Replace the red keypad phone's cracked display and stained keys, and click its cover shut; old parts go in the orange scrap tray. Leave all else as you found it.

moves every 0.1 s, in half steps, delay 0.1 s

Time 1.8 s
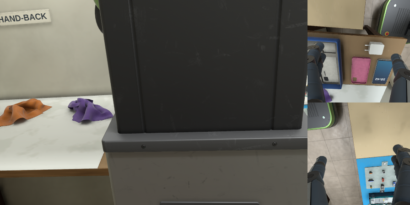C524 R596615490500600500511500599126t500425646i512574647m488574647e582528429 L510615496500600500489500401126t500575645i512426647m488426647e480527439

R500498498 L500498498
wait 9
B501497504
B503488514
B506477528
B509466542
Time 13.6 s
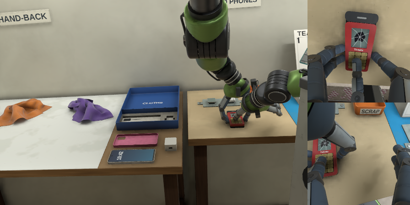C524 R581633508527569568596481481126t500425645i512574647m488574647e643554418 L564639515500600500600500491048t500532646i512467647m488467647e529545442

R505524495494500487500 Lt500492498i500506499m500506499
R508526497 Lt500478493i500518496m500518496
L500498500t500467485i500529491m500529491
R509524496493502485500t500503502 L498494500t500464483i500532489m500532489
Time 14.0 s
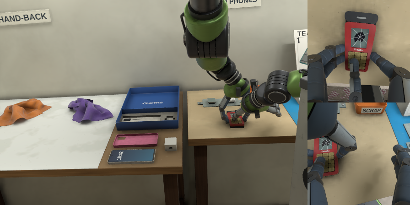C524 R581633508526569568597482482126t500422644i512574647m488574647e643554418 L565639515500600500600500491044t500529645i512468647m488468647e529545442

R509522496493502483500t500505502 L498490500t500464483i500533489m500533489
R509522496 L498488500
Rt500509504 L500486500t500465484
Rt500510505 L498484502m500532489
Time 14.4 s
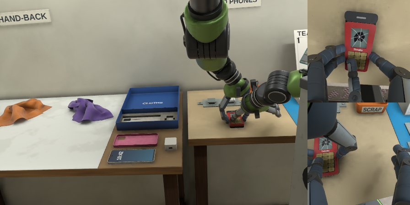C524 R581634508526570567597482482126t500419643i512574647m488574647e643554418 L565639515500600500600500491043t500528645i512468647m488468647e529545441

Rt500510505 L498488500
Rt500511505 L500490500
Rt500511505
Rt500512504
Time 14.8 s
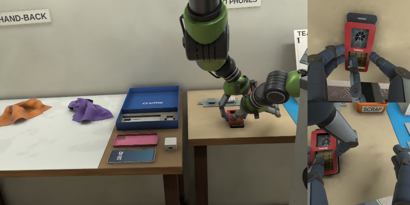C524 R580634508526569567596481482126t500421644i512574647m488574647e642554419 L564636515500600500600500491043t500528645i512468647m488468646e528546440

Rt500512504
Rt500513504
hold
Rt500513505
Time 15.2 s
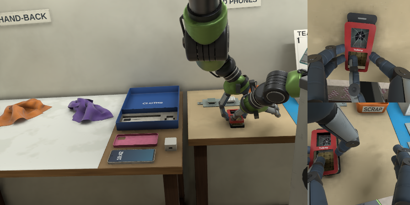C524 R580634508526569567596481482126t500423644i512574647m488574647e642554419 L564636515500600500600500491043t500528645i512468647m488468646e528546440

hold
hold
hold
hold
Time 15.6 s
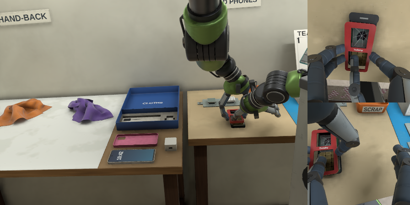C524 R580634508526569567596481482126t500425645i512574647m488574647e642554419 L564636515500600500600500491043t500528645i512468647m488468646e528546440

L502500502
hold
Rt500510504
L500500500
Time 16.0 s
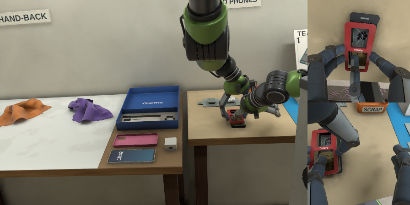C524 R580634508526569567596481482126t500426646i512574647m488574647e643554419 L565636516500600500600500491043t500528645i512468647m488468646e529546440

hold
Rt500509504
hold
Rt500508503
R512520498t500505502i500498500m500498500
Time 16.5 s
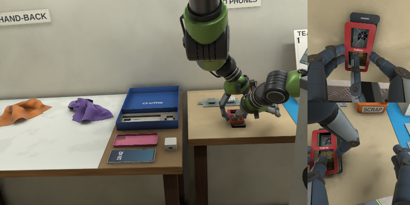C524 R580634508526569567596481482126t500426647i512574647m488574647e643554419 L565636516500600500600500491043t500528645i512468647m488468646e529546440

R502504498498502490500t500501500i500489500m500489500
R487486498502502498500t500499499i500488500m500488500
R482470491504502499500i500489499m500489499 L496488503
R482454479i500490499m500490499 L489472506
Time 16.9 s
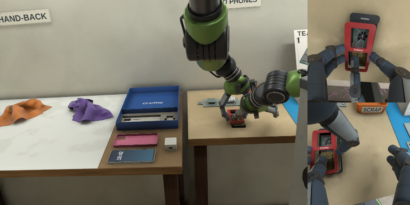C524 R579633508527569567596481481118t500426646i512561647m488561647e643554419 L565636516500600500600500491043t500528645i512468647m488468646e529546440

R484444466498500500500i500489500m500489500 L460464513
R490442457489498504500i500488500m500488500 L427464521
R492456465479498508500i500487499m500487499 L395470525
R493472481472498511500i500488495m500488495 L375474526
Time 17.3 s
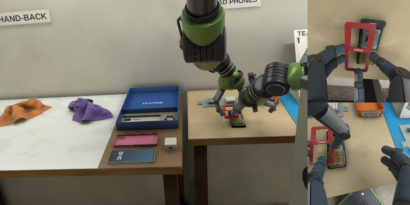C524 R577624503525572565597482482105t500425645i512548646m488548646e648552419 L556631519500600500600500491043t500528645i512468647m488468646e525547440

R491490497468500512500i500488490m500488490 L364480524
R491500506466500514500t500511502i500496501m500496501 L363482518
R488504512464498517500t500502500i500502502m500502502 L378486512
R489508516464498517500t500508500i500498496m500498496 L401490505
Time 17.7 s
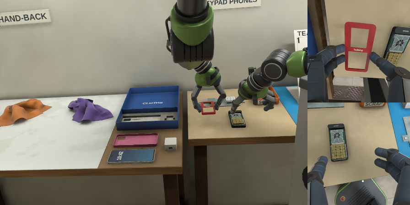C524 R576624503520584551598486485091t500432647i512540644m488540644e644553415 L536628522501600500600499491043t500528645i512468647m488468646e517546441

R486510525464498517500t500509498i500497493m500497493 L435494501
R483514531464498517500t500510499i500497493m500497493 L465496500
R481518540462498517500t500510499
R478520549462498517500t500512500i500500499m500500499
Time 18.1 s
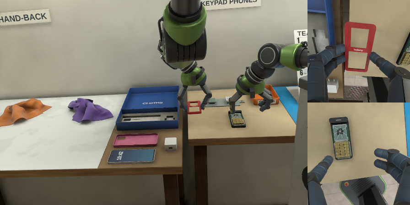C524 R574626506513592536599491488079t500440645i512536637m488536637e636555415 L528627523500600500600500491043t500528645i512468647m488468646e515546442

R476522557464498517500t500512500
R472522562466498516500t500512498
R473522564468498516500t500512492
R473522564468498516500t500512492i500497499m500497499
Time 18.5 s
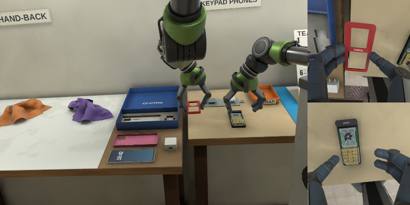C524 R569630515504599515600498490063t500456643i512536636m488536636e622559429 L527627523500600500600500491043t500528645i512468647m488468646e514546442

R477518555472498513500t500518500i500488497m500488497
R481514544477500510500t500500499i500501500m500501500
R489508528t500503498i500498500m500498500
R494504513492500503500t500510493i500495499m500495499
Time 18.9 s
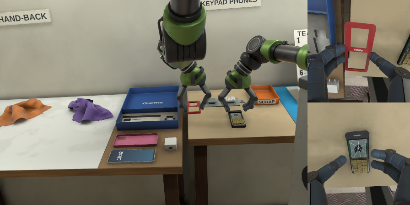C524 R566633522498600503600502491048t500466640i512531635m488531635e617560440 L527627523500600500600500491043t500528645i512468647m488468646e514546442

Rt500498496i500504501m500504501
Rt500494499i500505501m500505501
Rt500491499
hold
